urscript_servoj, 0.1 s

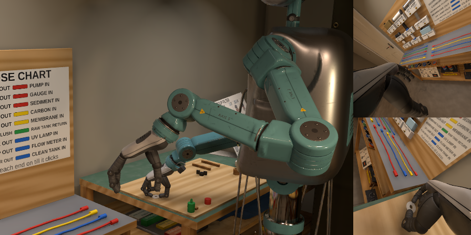R joints 24 2 -40 58 0 -41 27, 486 -51 6, 0 0 -100, 96 27 0, 12, tips 17 26 106, 18 63 108, 6 44 66. L joints -49 40 52 137 42 -73 34, 246 500 278, 0 1 -100, -87 -50 0, 77, tips 15 -1 124, 24 -93 126, 7 -93 126. Torso joints 488. Base. Camera -258 1374 658, 42 -89 -21, -90 -43 3
servoj([0.4200, 0.0316, -0.7025, 1.0201, -0.0054, -0.7166, 0.4732]) # right
rq_move(223) # right
set_thumb([0.017, 0.026, 0.106]) # right
set_index([0.018, 0.063, 0.108]) # right
set_middle([0.006, 0.044, 0.066]) # right
servoj([-0.8597, 0.7046, 0.8995, 2.3918, 0.7284, -1.2768, 0.6005]) # left
rq_move(51) # left
set_thumb([0.015, -0.001, 0.124]) # left
set_index([0.024, -0.093, 0.126]) # left
set_middle([0.007, -0.093, 0.126]) # left
set_torso([0.488])
set_base([0.000, 0.000, 0.0000])

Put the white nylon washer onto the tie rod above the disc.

servoj([0.3772, 0.0660, -0.6735, 1.1987, -0.0313, -0.8543, 0.5060]) # right
rq_move(230) # right
set_thumb([0.018, 0.028, 0.105]) # right
set_index([0.018, 0.061, 0.106]) # right
set_middle([0.006, 0.045, 0.065]) # right
servoj([-0.8604, 0.7036, 0.9006, 2.3931, 0.7287, -1.2772, 0.6003]) # left
set_index([0.024, -0.094, 0.126]) # left
set_base([0.000, 0.000, -0.0001])
